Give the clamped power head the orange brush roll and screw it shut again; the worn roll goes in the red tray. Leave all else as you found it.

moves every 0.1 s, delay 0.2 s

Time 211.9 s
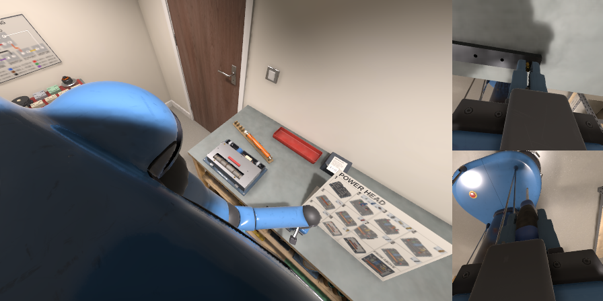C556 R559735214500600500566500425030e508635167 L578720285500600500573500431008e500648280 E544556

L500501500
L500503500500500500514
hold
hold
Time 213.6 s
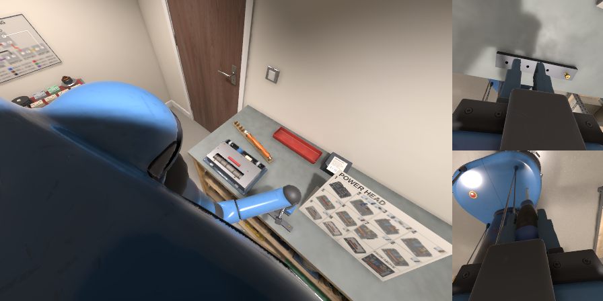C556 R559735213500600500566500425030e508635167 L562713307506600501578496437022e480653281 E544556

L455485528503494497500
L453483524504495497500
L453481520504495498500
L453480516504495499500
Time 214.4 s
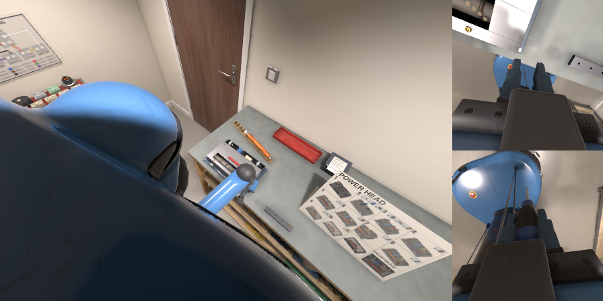C556 R559735214500600500566500425030e508635168 L523698327514598512586494449022e457651265 E544556

L485504528496511509500
L487505532494513509500
L488504531493513508500
L493502519495508505500
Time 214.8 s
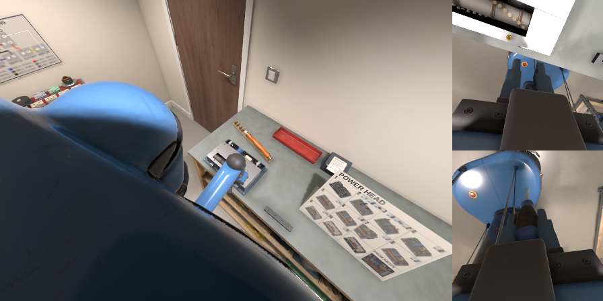C556 R559735214500600500566500425030e508635168 L513697337505600506579499439022e465653272 E544556

L497500506
L499499500
L500499499501500500500
hold
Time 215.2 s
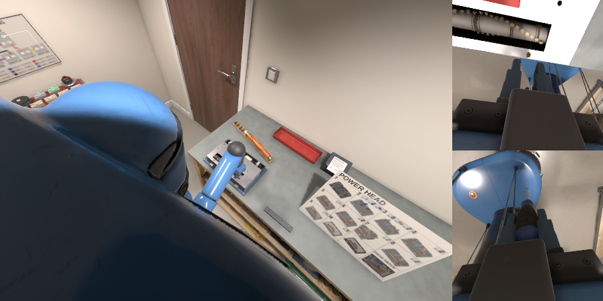C556 R559735213500600500566500425030e508635167 L511698344500600499573500431022e469653277 E544556

L501502500
L503513502
L504523503
L503522502
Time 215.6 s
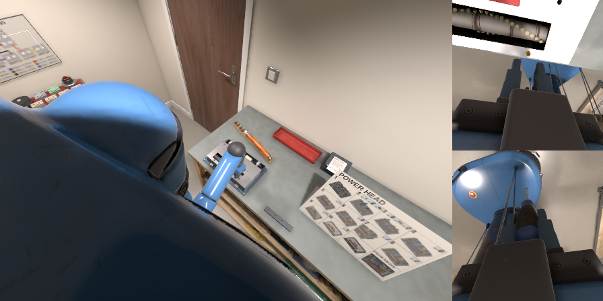C556 R559735214500600500566500425030e508635168 L511699344500600500572500431022e469653277 E544556

L501516500
L500508500
hold
L500500500
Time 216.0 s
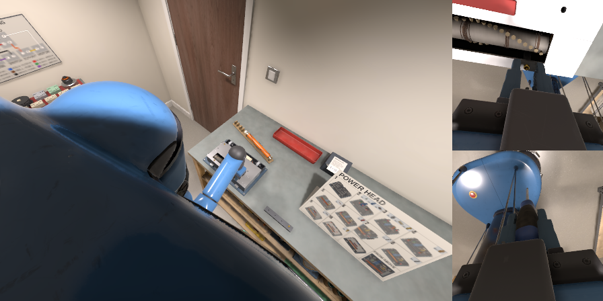C556 R559735214500600500566500425030e508635167 L512708345500600500572500431022e469653277 E544556

L500500500500500500478
hold
hold
hold
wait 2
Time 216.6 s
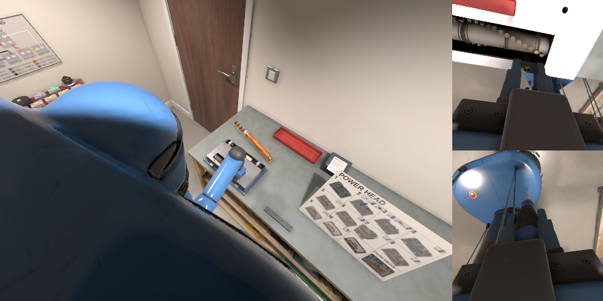C556 R559735214500600500566500425030e508635168 L512708345500600500572500431017e469653277 E544556

hold
L500499499
L500498499
hold
hold
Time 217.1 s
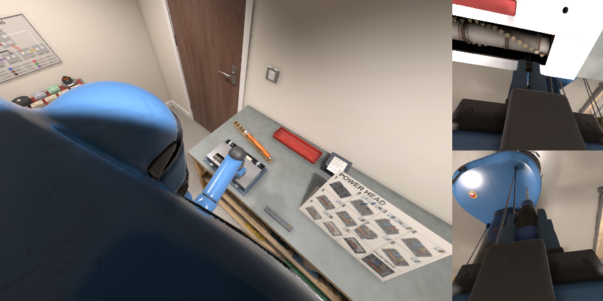C556 R559735214500600500566500425030e508635167 L512708345500600500572500431008e469653277 E544556

hold
L500498499
L500493499
L500486500
L501480500
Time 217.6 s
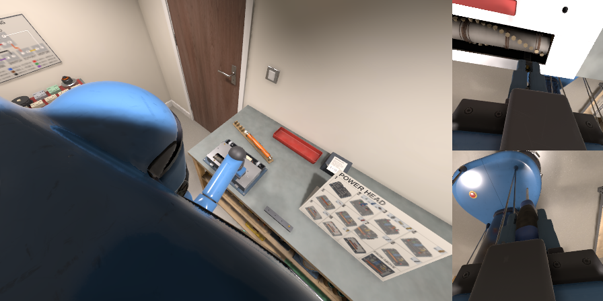C556 R559735214500600500566500425030e508635167 L512707345500600500572500431008e469653277 E544556

L500477500
L500485500
L500495500
hold
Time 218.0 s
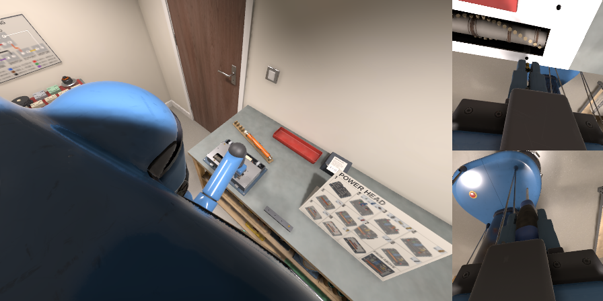C556 R559735214500600500566500425030e508635168 L512698345500600500572500431008e470653278 E544556

hold
L505498484504494496500
L510496467508488492500
L512495462508488491500
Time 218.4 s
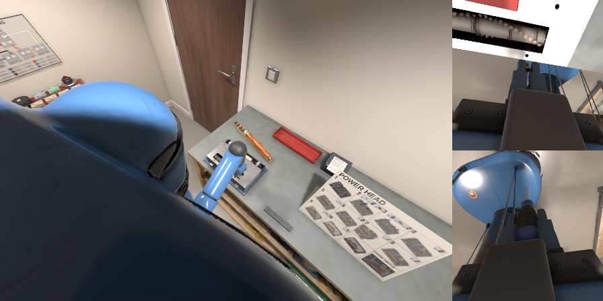C556 R559735213500600500566500425030e507635167 L513698342502600502575500434008e468653275 E544556

L515496467505490492500
L523503475502494494500
L532510482499498496500
L541517486497501499500
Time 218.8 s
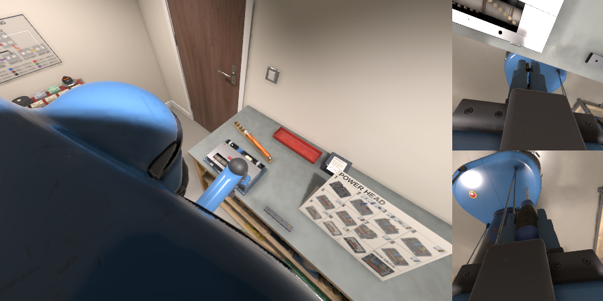C556 R559735214500600500566500425030e508635168 L521697328511599512584497446008e457651267 E544556

L547521487496504501500
L550521484496505502500
L549518480496506503500
L547515475496506504500
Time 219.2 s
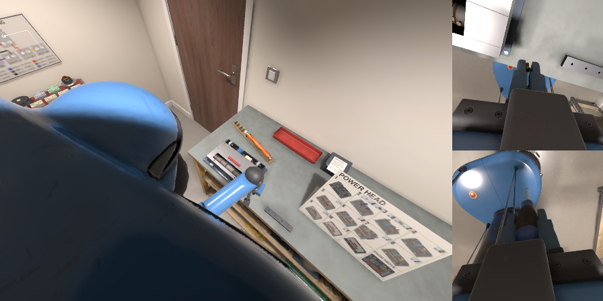C556 R559735213500600500566500425030e508635167 L540705321511599507582495442008e465653275 E544556

L546514471497505503500
L544512467497505503500
L542510465497505504500
L539507461498505504500
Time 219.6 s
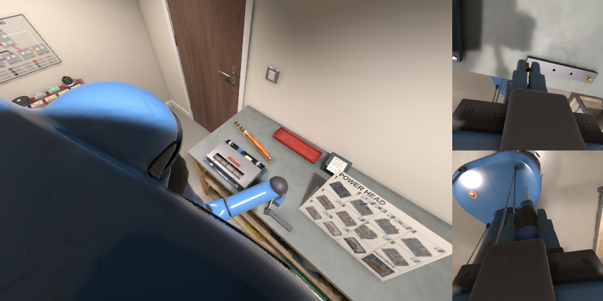C556 R559735214500600500566500425030e508635168 L560712309505600502577497436008e481652282 E544556

L534505461499505504500
L520503475499503502500
L507500491
hold
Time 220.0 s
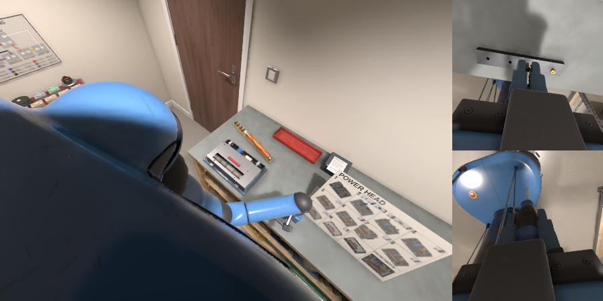C556 R558735214500600500566500425030e507635168 L573715294500600501573501432008e494650282 E544556

hold
hold
hold
L501500501
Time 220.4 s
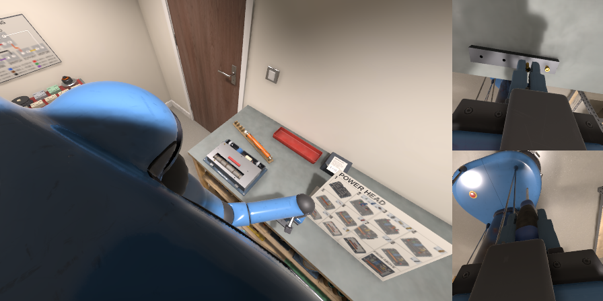C556 R559735214500600500566500425030e508635167 L574714294500600500573500432008e495650282 E544556

hold
hold
L500500500
hold
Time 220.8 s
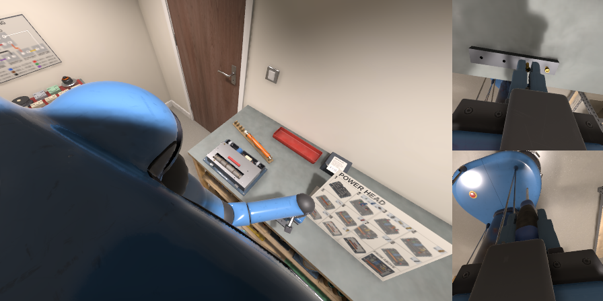C556 R558735214500600500566500425030e507635168 L574715294500600500573500432008e495650282 E544556

hold
L498504497
L495507495
L493509494
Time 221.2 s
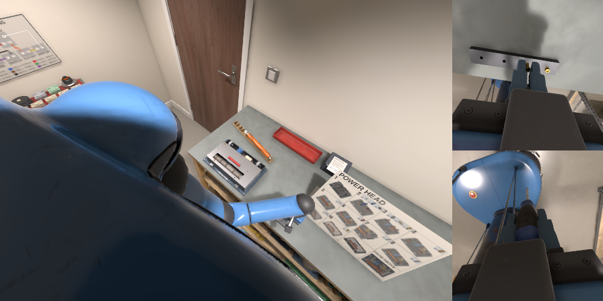C556 R559735214500600500566500425030e508635167 L573715294500600500573500432008e494650282 E544556

L494508495
L496508497
L499508499
hold
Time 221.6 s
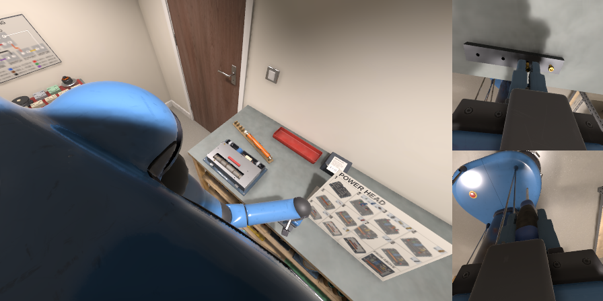C556 R559735214500600500566500425030e508635168 L571719292500600500573500432008e492650281 E544556

hold
L500500500
hold
hold
hold
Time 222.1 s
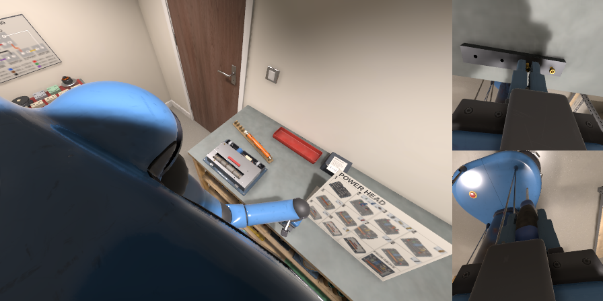C556 R559735214500600500566500425030e508635168 L571721291500600500573500432008e492650281 E544556

L501501500
L501503500500500500514
hold
hold
hold
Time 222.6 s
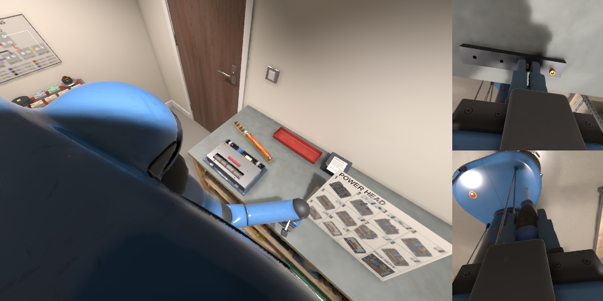C556 R559735214500600500566500425030e508635168 L571721291500600500573500432008e493650281 E544556

L499498500
L496490504
L492482511500500499500
L483483524500500498500
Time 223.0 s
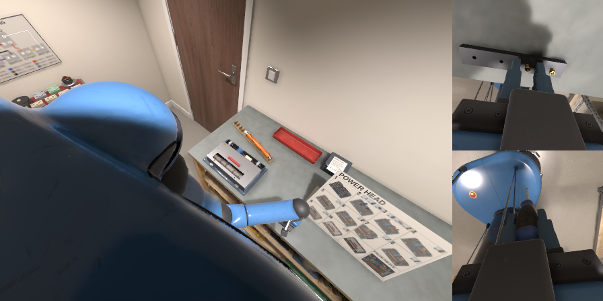C556 R559735214500600500566500425030e508635168 L571720292500600500573500432022e492650281 E544556

L473488535501500497500
L466490538502500496500
L463489536502500496500
L461487533503499497500
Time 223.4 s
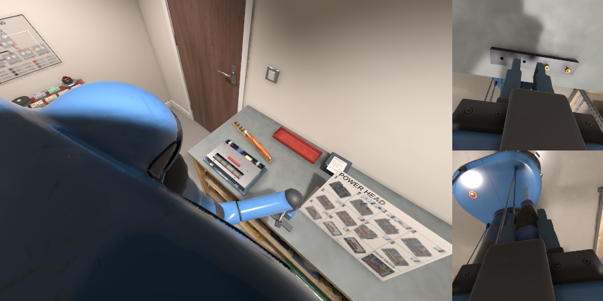C556 R558735214500600500566500425030e507635168 L562714303504600501573498432022e480652282 E544556

L460486530504499497500
L458484526504500497500
L456482523504500497500
L455481519504499498500
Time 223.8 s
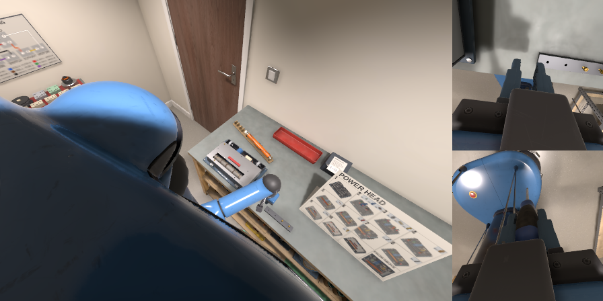C556 R559735214500600500566500425030e508635168 L545708317510599505573496432022e467653276 E544556

L456480516505499499500
L458482517505499500500
L462486520504500501500
L469492528502500503500
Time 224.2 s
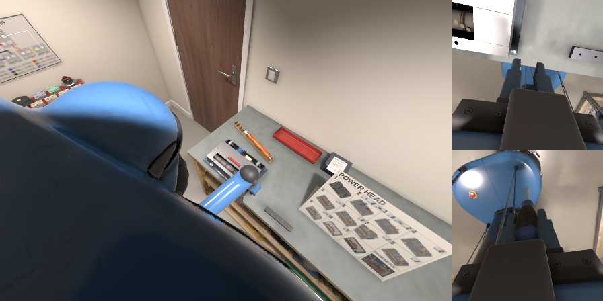C556 R559735214500600500566500425030e508635168 L526699325514598511574497432022e457651266 E544556

L473499535500500505500
L475505542499500505500
L475507545498500506500
L472506545497500506500
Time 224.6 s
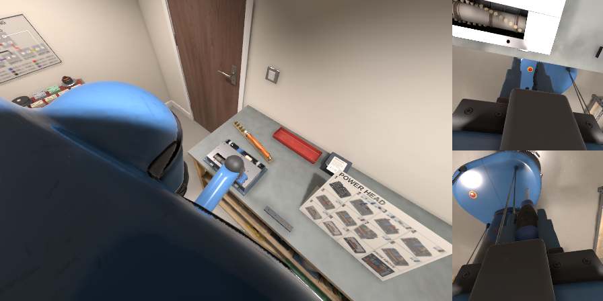C556 R559735214500600500566500425030e508635168 L512696338510599512574501432022e463652268 E544556

L468504543496500505500
L465502540496500504500
L462500538496500503500
L460498534495501502500
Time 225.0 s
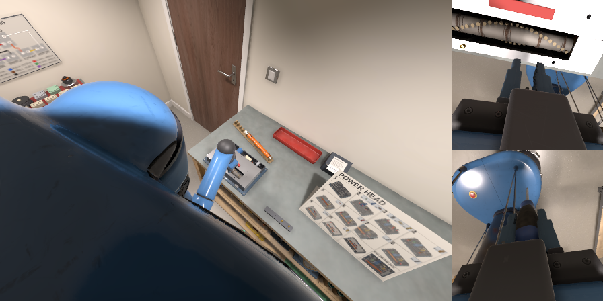C556 R559735214500600500566500425030e508635167 L499699357503600507573502432022e471653281 E544556

L461497530496501502500
L475498519498500502500
hold
hold
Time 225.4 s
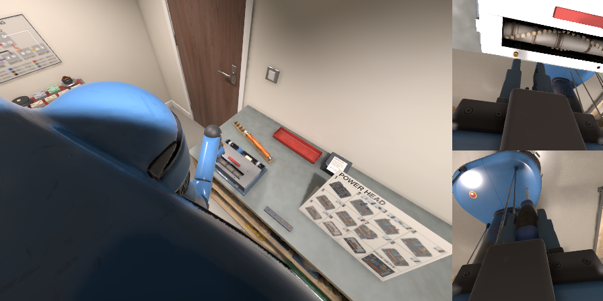C556 R559735214500600500566500425030e508635167 L483698371501600500573500431022e472652292 E544556

hold
L500500500500500500500
L500502501
L501512502
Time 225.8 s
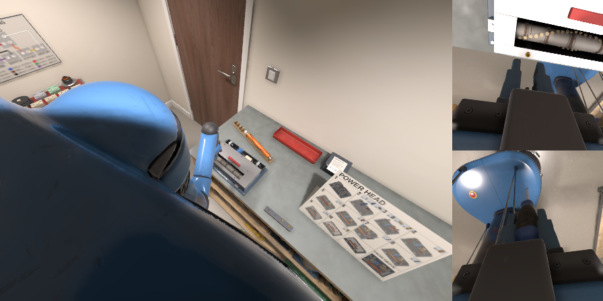C556 R559735214500600500566500425030e508635168 L482698371500600500573500431022e472652293 E544556

L502523502
L502523502
L501516501
L501508500
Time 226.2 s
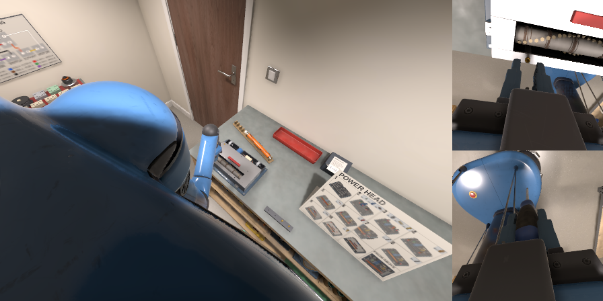C556 R559735214500600500566500425030e508635167 L483705372500600500573500431022e472652293 E544556

hold
hold
L499500500500500500478
hold
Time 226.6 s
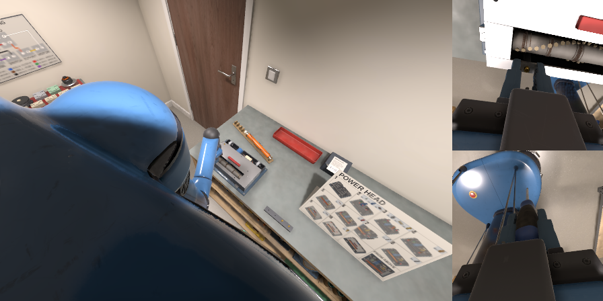C556 R559735214500600500566500425030e508635168 L483708372500600500573500431022e472652293 E544556

hold
hold
hold
hold
L500499500
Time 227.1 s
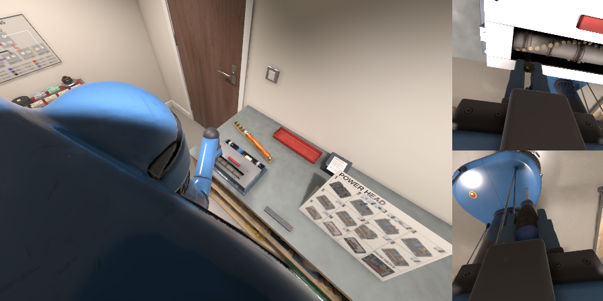C556 R559735214500600500566500425030e508635168 L483708372500600500573500431008e472652293 E544556

hold
L500498500
hold
hold
hold
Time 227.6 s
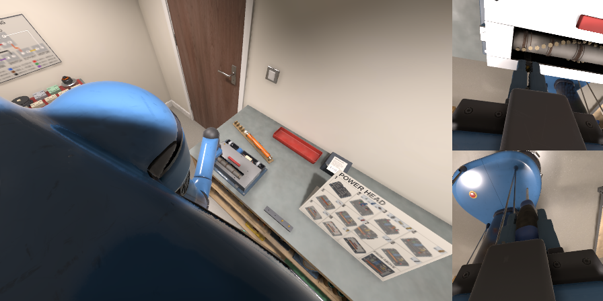C556 R559735214500600500566500425030e508635168 L483708372500600500573500431008e472652293 E544556

L500498500
L500493500
L500487500
L500480500
L500477500
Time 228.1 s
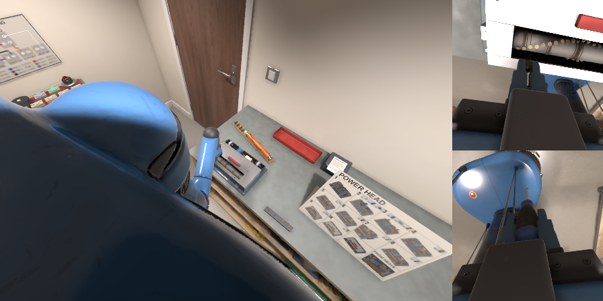C556 R559735214500600500566500425030e508635167 L483705372500600500573500431008e472652293 E544556

L500485499
hold
L500500500
hold
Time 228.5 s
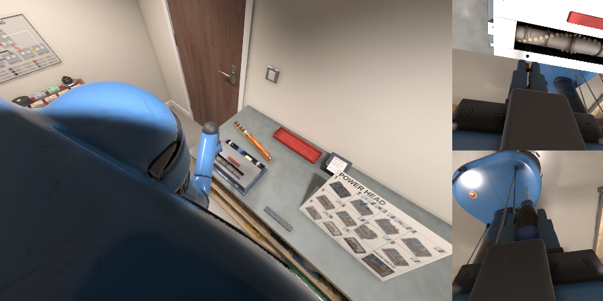C556 R559735214500600500566500425030e508635168 L483698372500600500573500431008e472652294 E544556

L503500498
L519501486502500499500
L535502473504500499500
L540501465505501498500
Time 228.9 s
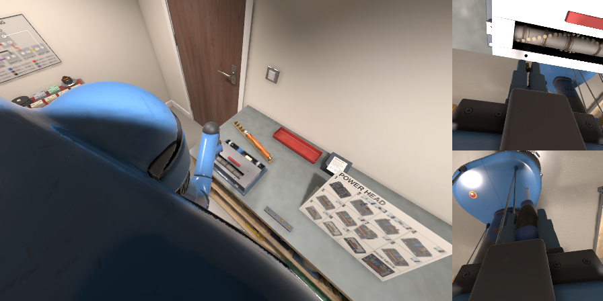C556 R559735213500600500566500425030e508635167 L486699369500600501573500431008e472652291 E544556

L539500461505501497500
L536498459504501496500
L532496457504501496500
L528495455504500495500
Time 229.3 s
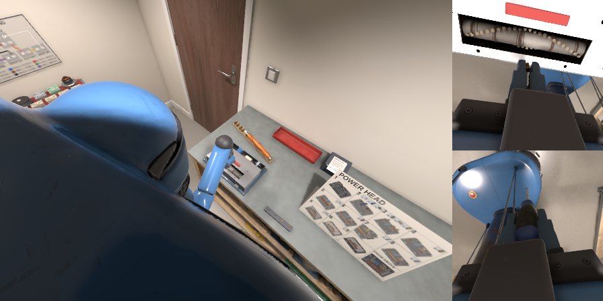C556 R558735214500600500566500425030e507635168 L503699353503600509572504431008e469653276 E544556

L525494454503500494500
L526496457501501494500
L528500464500501495500
L533508473498500497500
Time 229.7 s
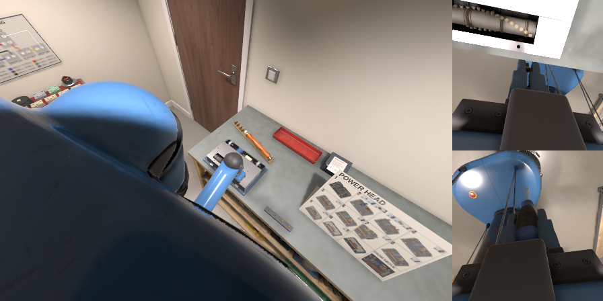C556 R559735214500600500566500425030e508635168 L515696334510599514572502430008e459651265 E544556

L539516480496500499500
L544520484494500501500
L547521485494500502500
L547520481495500503500
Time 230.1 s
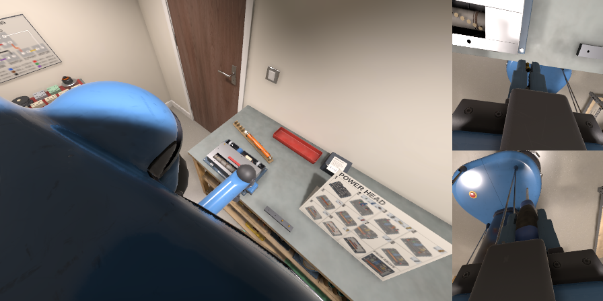C556 R559735214500600500566500425030e508635168 L532702323511599509572498430008e460652271 E544556

L546518477496499504500
L545515473496499504500
L544513469496500504500
L541511466497500504500
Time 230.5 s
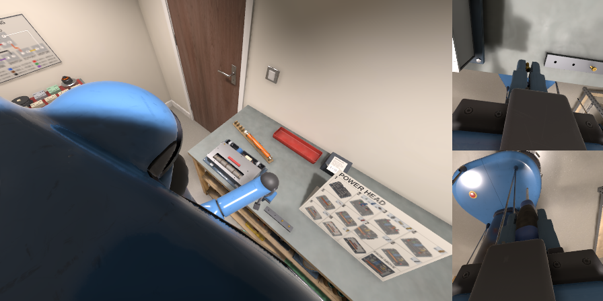C556 R559735214500600500566500425030e508635167 L551711313505600503572498431008e475653280 E544556

L536509466498499503500
L522505478499499502500
L508501493
hold
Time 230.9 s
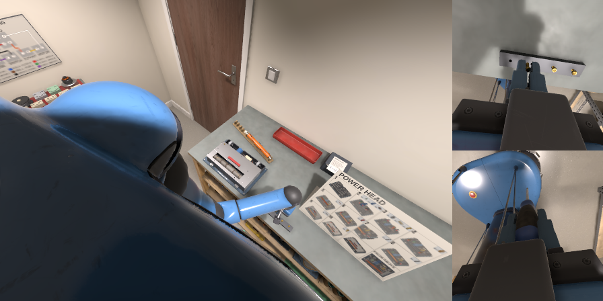C556 R558735214500600500566500425030e507635168 L565715300500600501573501431008e488651282 E544556

hold
hold
L498504498
L496508495
